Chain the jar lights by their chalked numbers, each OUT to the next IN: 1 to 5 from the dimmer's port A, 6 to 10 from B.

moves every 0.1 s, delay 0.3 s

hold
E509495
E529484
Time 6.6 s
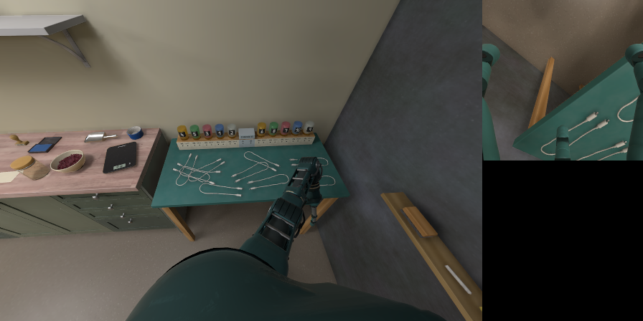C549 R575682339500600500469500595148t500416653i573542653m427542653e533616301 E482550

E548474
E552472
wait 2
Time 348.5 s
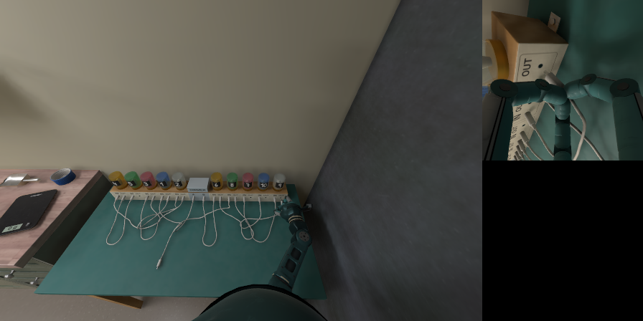C542 R556686371489567573482571432000t500497633i509505638m491505638e521644265 E517543

hold
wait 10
R499499504494496500500
R499499507488493500500
R500499507490495500500
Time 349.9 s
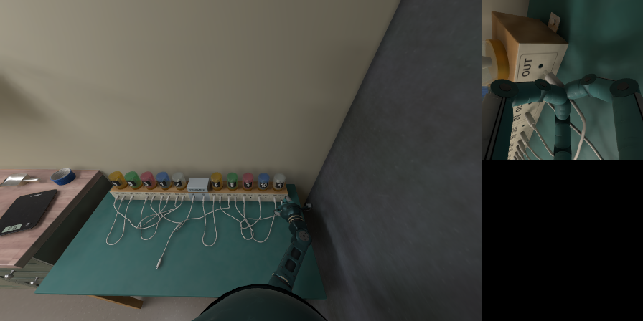C542 R556686371489567573482571432000t500497634i509505638m491505638e521644265 E517543

R500500505
R500500505
R500499506
R500500506
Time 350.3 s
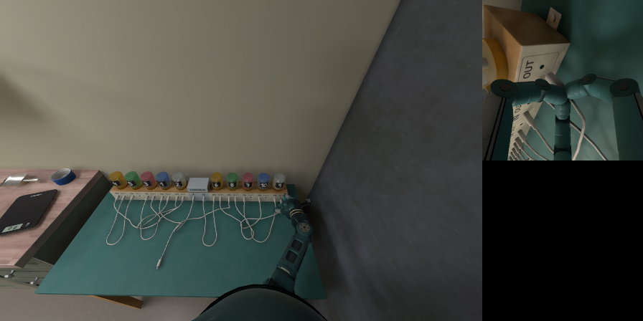C542 R555687373484575564486562423000t500497634i509505638m491505638e524642270 E517543

R500500507
R501499510
R501498513
R500498514
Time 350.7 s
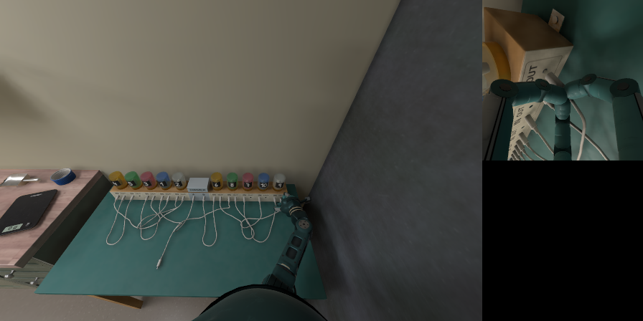C542 R556687375484575564486562423000t500497634i509505638m491505638e525642272 E517543

R500498514
R500498513t500515486i471483467
Ri471483468
R499499506
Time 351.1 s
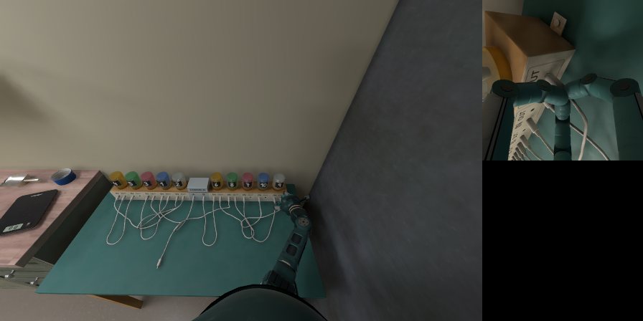C542 R556687378484576564486562423000t500498633i510506638m490506638e526640276 E517543

R499499502
R500499502
hold
R499499502
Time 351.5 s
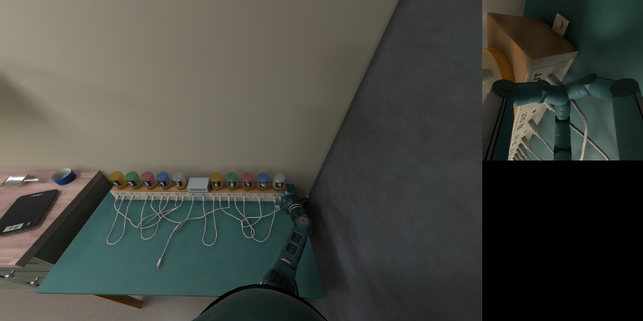C542 R556686378485576564486562423000t500498633i510506638m490506638e525641275 E517543

Ri471483467
Rt500515486i471483468
R499500501t500508491i478487477m522487477
R499500500t500494500i493496491m506496491
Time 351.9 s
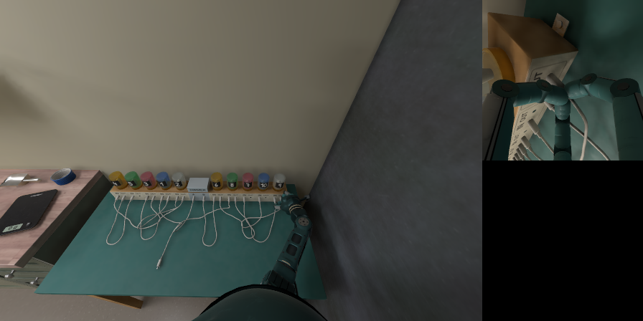C542 R556686377485576564486562423000t500498633i510506638m490505638e525641274 E517543

R499500498t500484504i506503498m494503498
R500500497t500484504i507504499m492505499
R500498495i508505500m491505500
R500496494t500494501i505503501m495503501
R500493493t500498500i502501500
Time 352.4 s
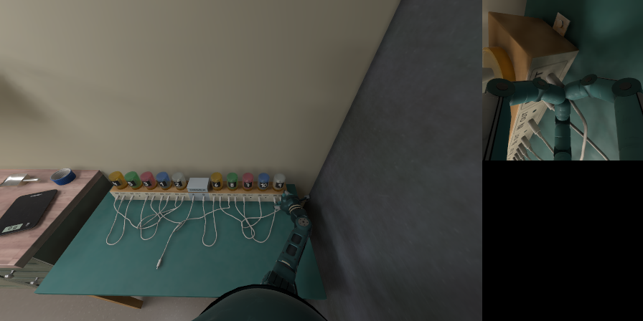C542 R556686376485575564486562423008t500488635i511506635m489506635e525641272 E517543

R500489491m500500501
R500485487t500501500
R497483483
R489484482501497499500
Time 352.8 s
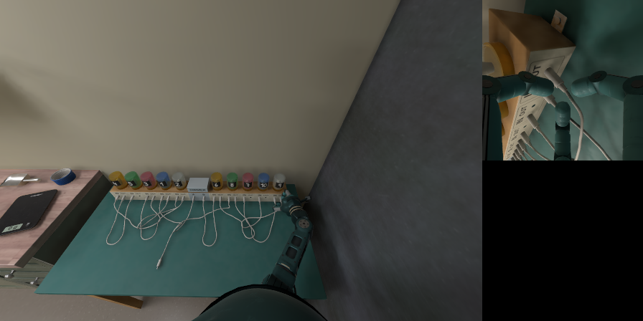C542 R556684374485575564486563423024t500480637i517510636m482510636e524642270 E517543

R478488482502494499500
R466491480503492499500m501500500
R456492479503491498500
R452491478503491498500
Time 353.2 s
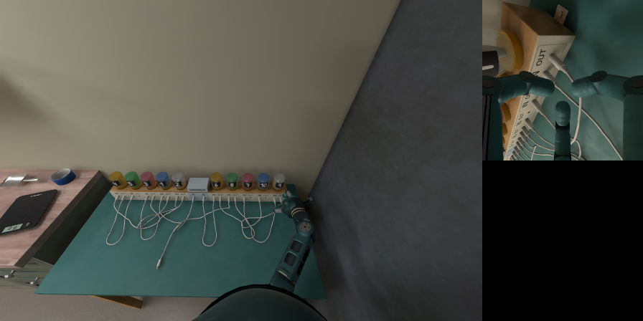C542 R553678367484575564489563423023t500481637i517510636m483510637e519645263 E517543

R452491477503491499500
R458492480503491499500
R466494484502493499500
R475496489501495500500
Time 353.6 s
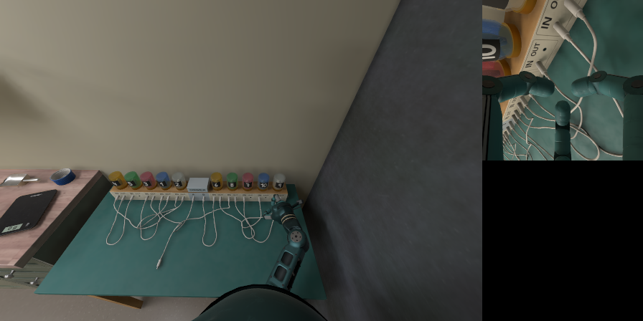C542 R532673357477572565501567426022t500481637i517510636m483510637e510648251 E517543

R483497492501496500500
R491498496
hold
hold
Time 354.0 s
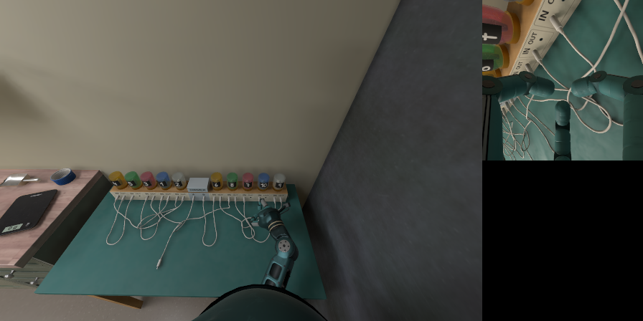C542 R521671352473571565507568427022t500481637i517510636m483510637e505649245 E517543

hold
hold
hold
R500496500e500496500
R500489500e500489500
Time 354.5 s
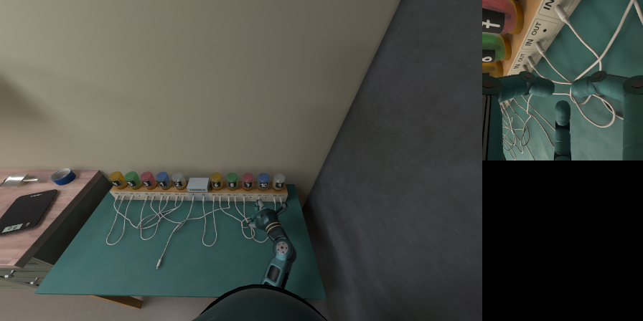C542 R520671351472571565508569428022t500481637i517510636m483510637e505649244 E517543

R500481500e500482500
R500476500e500479500
R500474500e500478501
R500475500e500478501
R500477500e500478500
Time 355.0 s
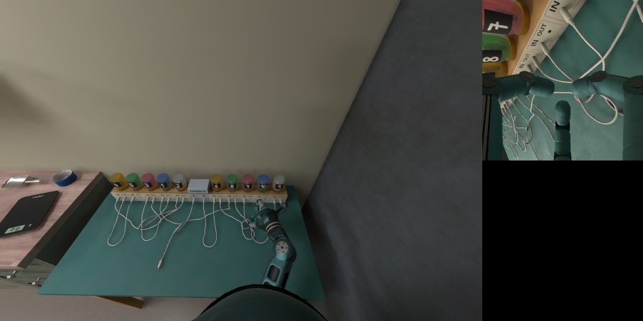C542 R520671351472571565508569428022t500481637i517510636m483510637e505647244 E517543

R500478500e500478500
R500478500e500478500
R500479500e500478500
R500479500e500478500
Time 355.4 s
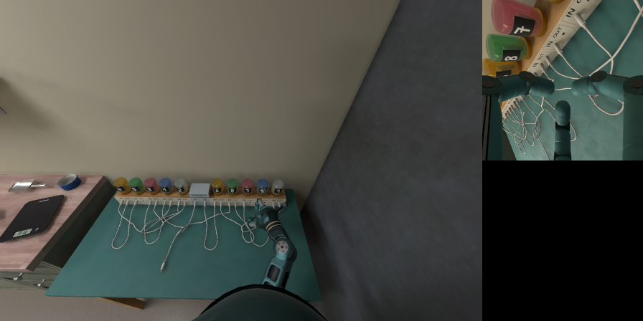C542 R520669351472571565508569428022t500481637i517510636m483510637e505649244 E517543

R500481500e500478500
R500485500e500479499
Re500487499
R500498500
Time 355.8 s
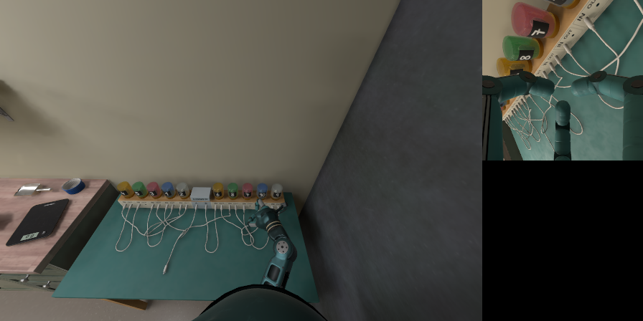C542 R520670351472571565508569428022t500481637i517510636m483510637e505647244 E517543

hold
hold
hold
hold
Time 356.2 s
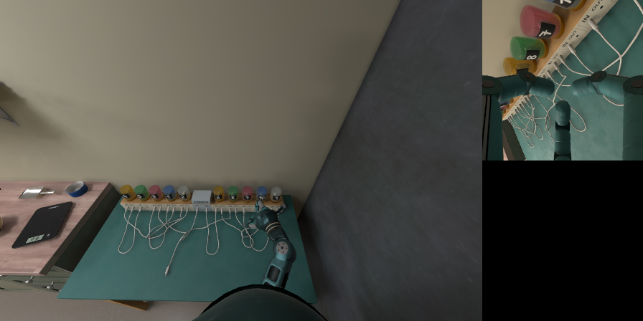C542 R520671351472571565508569428022t500481637i517510636m483510637e505649244 E517543

B499500506
B496500518
B492500534
B488500548
R498499498 B485499559
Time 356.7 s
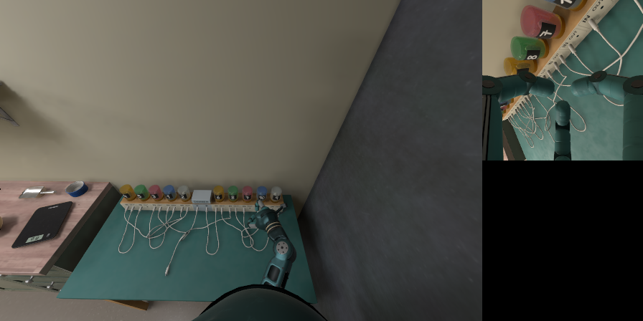C542 R520671351472571565508569428022t500481637i517510636m483510637e505648244 E517543

B483499569
R498500499 B481499574
B481499576
R500500500 B481499576
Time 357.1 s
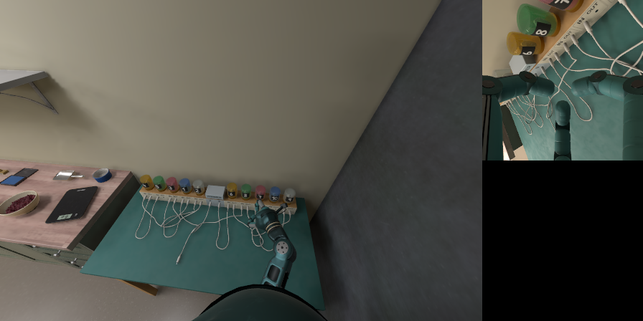C542 R520671351472571565508569428022t500481637i517510636m483510637e504648243 E517543

B482499572
B484499564
B487499554
R501500500 B490499541
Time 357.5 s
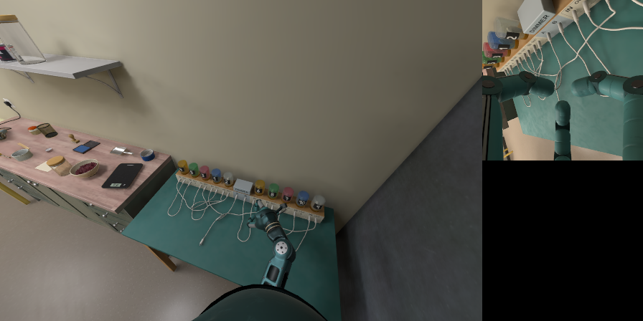C542 R519671351472571565508569428022t500481637i517510636m483510637e504649243 E517543

R502500501 B493500526
B498500511
R502500501 B507500504
B520500506
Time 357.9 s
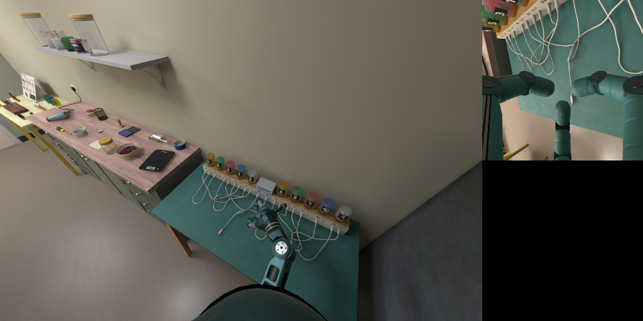C542 R520671351472571565509569428022t500481637i517510636m483510637e505649244 E517543

B534500513
B547501519
B556501523
B562501525
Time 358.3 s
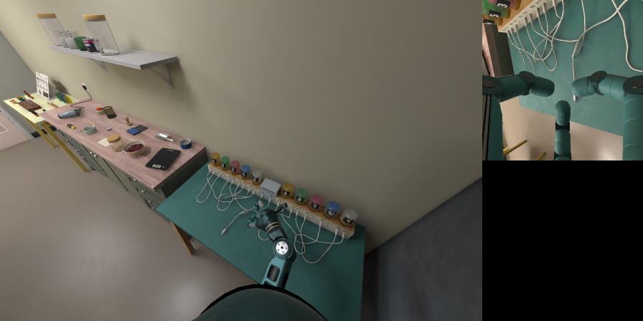C542 R520671352472571565509569428022t500481637i517510636m483510637e505649246 E517543

B563501525
B561501525
B556501523
B547501519
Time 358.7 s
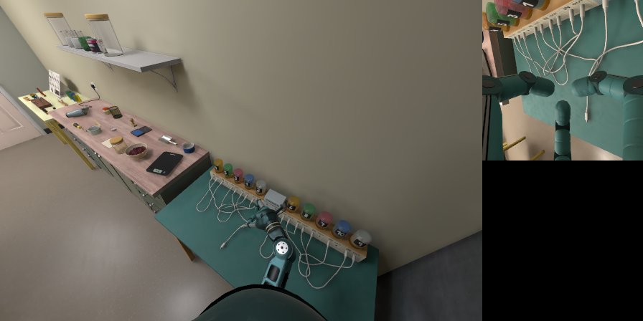C542 R520671351472571565508569428022t500481637i517510636m483510637e506648247 E517543

B535501514
B520500508
B507500500
B501500489
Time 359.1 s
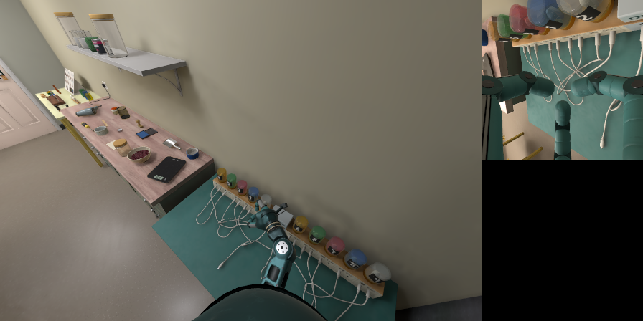C543 R520672351472571564508568428022t500481637i517510636m483510637e505648243 E517543

B502500475
R501499498 B506500461
R503502503 B508500448
B510500438
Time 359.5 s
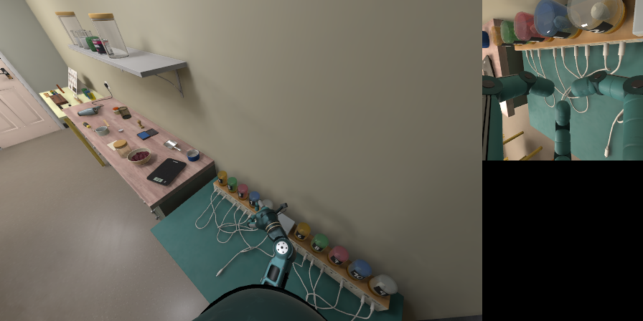C542 R520671352472571565509569428022t500481637i517510636m483510637e506649245 E517543

R502501502 B511499430
B512499424
B512499422
B511499424
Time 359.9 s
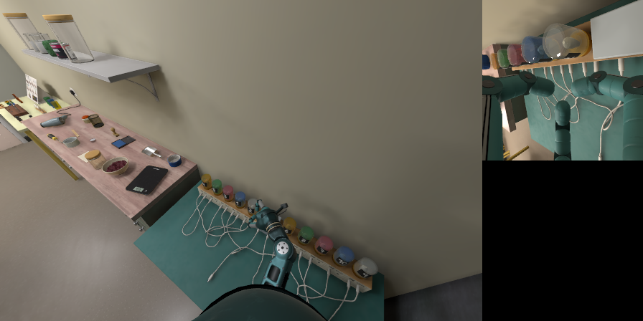C543 R520672351472571564508569428022t500481637i517510636m483510637e506648244 E517543

B511499428
B510499434
B509500442
B507500454
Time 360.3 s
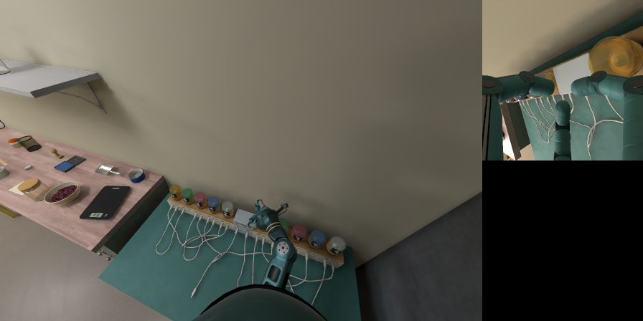C542 R520671351472571565508569428022t500481637i517510636m483510637e506649245 E517543

R499499499 B505500467
B503500481
hold
R498500500
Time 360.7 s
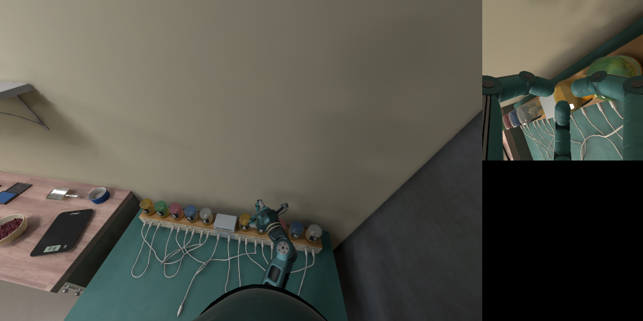C542 R520671351472571565508569428022t500481637i517510636m483510637e505648244 E517543

hold
hold
hold
hold
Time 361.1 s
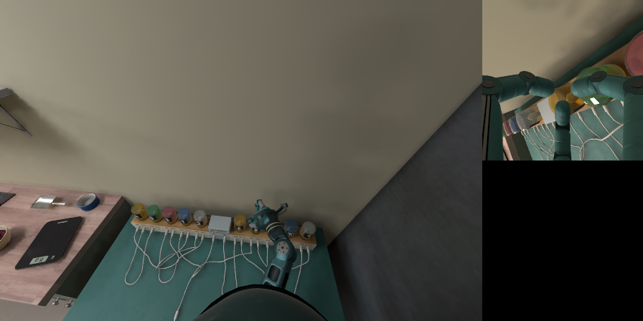C542 R520671351472571565508569428022t500481637i517510636m483510637e505649244 E517543

R495500497500497500500
R489500494500494499500
R483500490500490498500
R478501486500487498500
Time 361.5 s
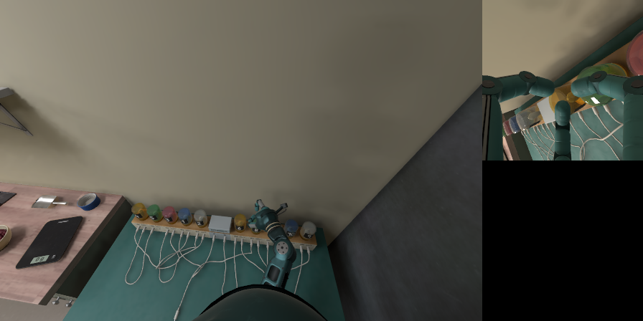C542 R520671351472571565509569428022t500481637i517510636m483510637e505649244 E517543

R473502483500484498500
R470502481500482498500
R469504480501481498500
R469506480501481498500
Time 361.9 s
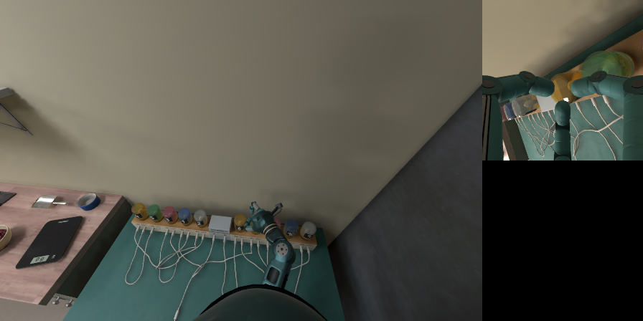C542 R512671346464572560521568430022t500481637i517510636m483510637e504648242 E517543

R469508480500481498500
R470509480500481498500
R471510479500481498500
R471511479500480498500
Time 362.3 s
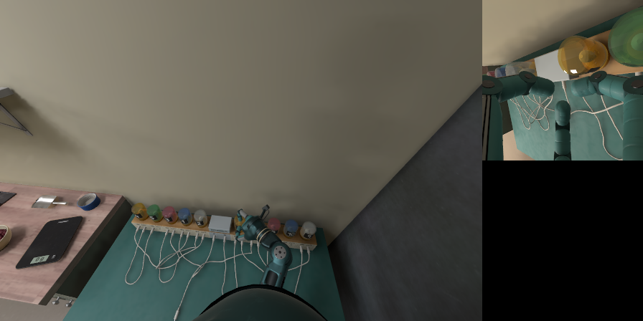C542 R498673338452573549541568440022t500481637i517510636m483510637e503648240 E517543

R472512480501480499500
R473512480501481499500
R473513480500481499500
R474513480500481499500
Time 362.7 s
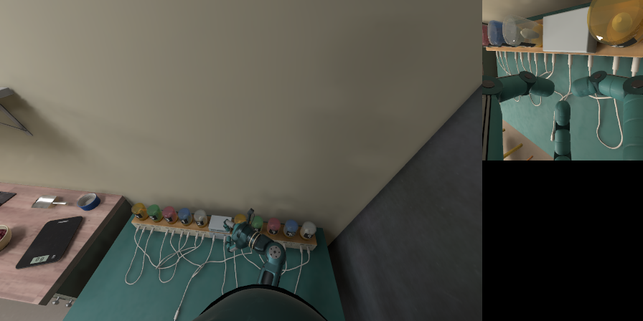C542 R486678329443574535559567454022t500481637i517510636m483510637e503648240 E517543

R475513480501481499500
R476513479501481499500
R476513479501481499500
R477513479500481499500
